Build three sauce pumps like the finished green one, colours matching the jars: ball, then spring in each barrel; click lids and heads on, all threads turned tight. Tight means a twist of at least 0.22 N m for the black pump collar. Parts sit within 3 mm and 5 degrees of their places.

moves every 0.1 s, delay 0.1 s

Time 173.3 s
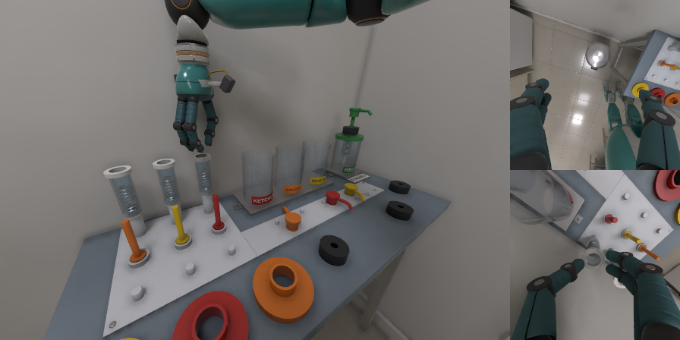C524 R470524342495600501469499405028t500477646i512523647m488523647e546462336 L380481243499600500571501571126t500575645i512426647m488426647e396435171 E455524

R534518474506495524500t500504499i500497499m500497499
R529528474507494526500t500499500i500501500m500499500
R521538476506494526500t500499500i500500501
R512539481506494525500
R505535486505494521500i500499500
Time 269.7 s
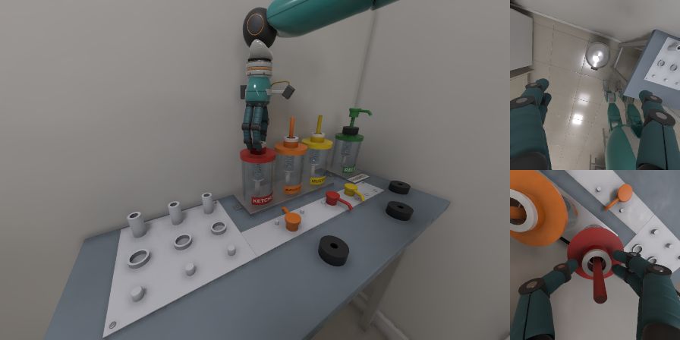C524 R501527359499600497467497406050t500466646i512533647m488533646e569452333 L380481243499600500571501571126t500575645i512426647m488426647e396435171 E455524

R512483496500498500500
R527486493500497500500
R541489491500496500500t500496500i500504500m500504500
R550497490500495500500t500493500i500507500m500507500
R553505490500495500500
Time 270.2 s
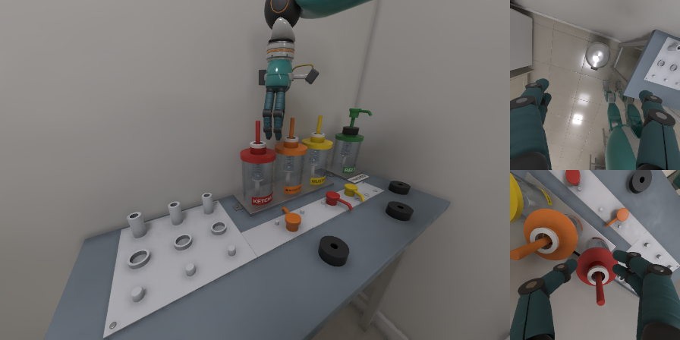C524 R515520356499600498472498404053t500464646i512535647m488535646e581448329 L380481243499600500571501571126t500575645i512426647m488426647e396435171 E455524

R553512490500495499500
R552515491500495499500
R551517492500494500500
R551519492500495500500
R551520492500495500500
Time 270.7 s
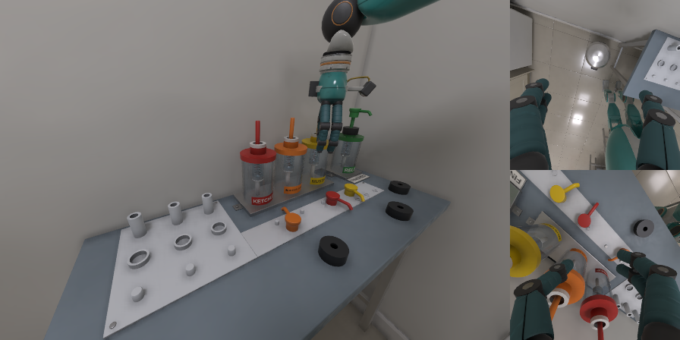C524 R543527351499600499482498402063t500459646i512540647m488539646e603446316 L380481243499600500571501571126t500575645i512426647m488426647e396435171 E455524

R551521492500495500500
R550522492500495500500e522498474
R550523493501495500500e519499476
R549524493501495500500e515498478
R549524492500495499500e511497482
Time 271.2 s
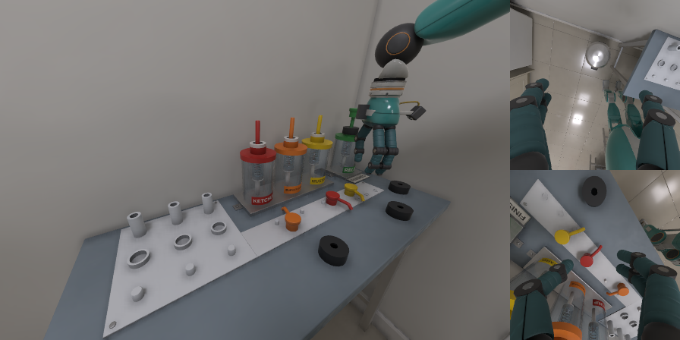C524 R570539347499600499491499400063t500459646i512540647m488539646e615444302 L380481243499600500571501571126t500575645i512426647m488426647e396435171 E455524

R547528492500494499500
R543528494501495500500
R536529494500496500500
R527528495500496500500
R515521497
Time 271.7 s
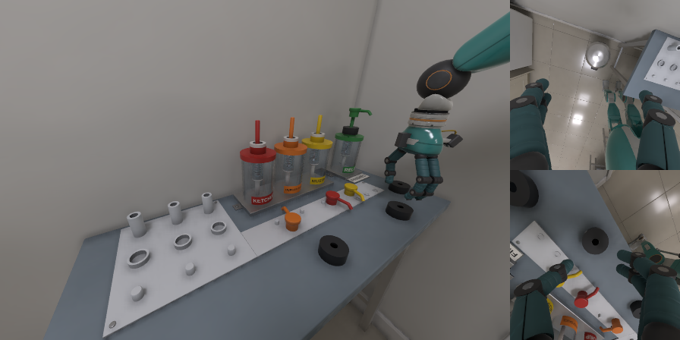C524 R593554344500600499500499400063t500459646i512540647m488540646e619443297 L380481243499600500571501571126t500575645i512426647m488426647e395435171 E455524

R507514499
R502509500
R501507500
R500504500
R499502500
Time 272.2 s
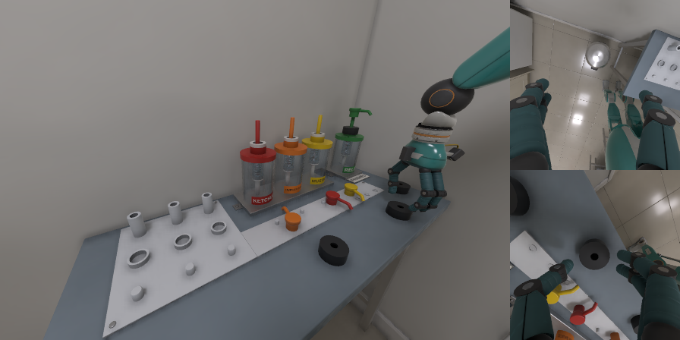C524 R596561343500600500502500400063t500459646i512540647m488540646e617444300 L380481243499600500571501571126t500575645i512426647m488426647e395435171 E455524

hold
R500500500
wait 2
R500508501t500503500i500498500m500498500
R500515502t500509499i500493500m500493500
R500518501t500504500i500497500m500497500
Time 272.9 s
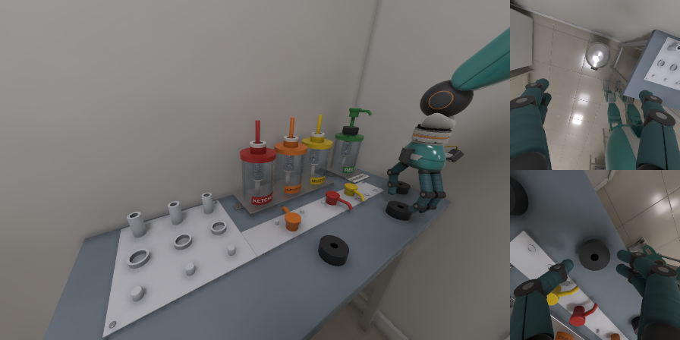C524 R596562343500600500501500400062t500460646i512539647m488539646e616445302 L380481243499600500571501571126t500575645i512426647m488426647e395435171 E455524

R500516500t500503500i500497500m500497500
R500511500t500504500i500495500m500495500
hold
Rt500505500i500495500m500495500
Rt500507499i500495499m500495499
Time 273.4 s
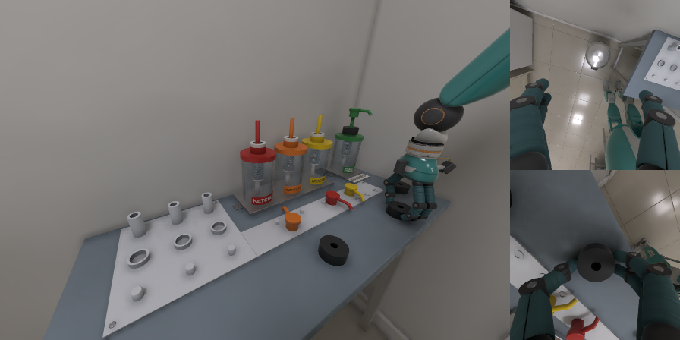C524 R595569344500600500501500400049t500467645i512533647m488533646e613447307 L380481243499600500571501571126t500575645i512426647m488426647e396435171 E455524

Rt500522493i500484496m500484496
R500501500t500535486i500473492m500473492
Rt500537483i500470490m500471490
R500499500t500535485m500470491
R500494500t500534486i500471491m500472491
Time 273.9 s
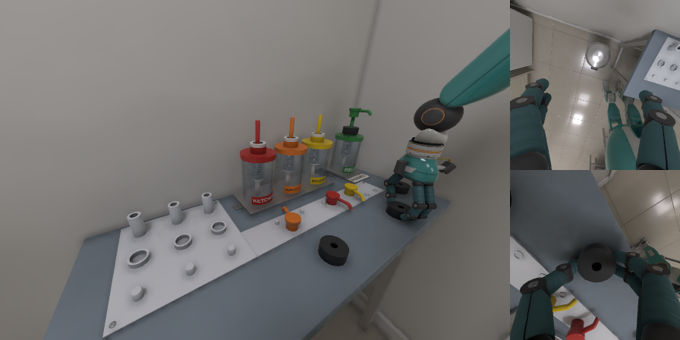C524 R596569344500600500501500400044t500470644i512532646m488532646e613447307 L380481243499600500571501571126t500575645i512426647m488426647e396435171 E455524

R499488501t500532487i500472492m500472492
R497481503t500531488i500473492m500473492e505492490
R493475506m500474492
R488465511
R483456516
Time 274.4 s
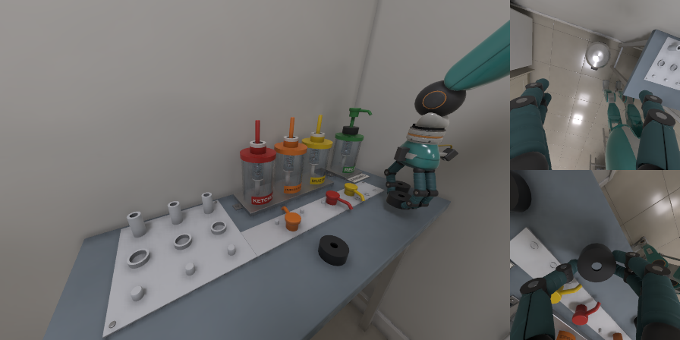C524 R594559345500600500501500400044t500470644i512532646m488532646e615444303 L380481243499600500571501571126t500575645i512426647m488426647e395435171 E455524

R480453520t500530489i500474493m500474493
R478453522
R475456524500500500500
R473458526
R472460529
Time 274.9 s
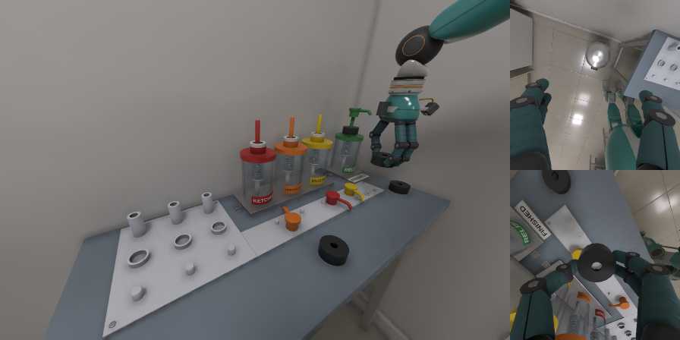C524 R582534357500600500502500400044t500470645i512532646m488532646e617442299 L380481243499600500571501571126t500575645i512426647m488426647e395435171 E455524

R471462530
R469463531
R469465531
R468467533t500529490i500475493m500475493
R468470533
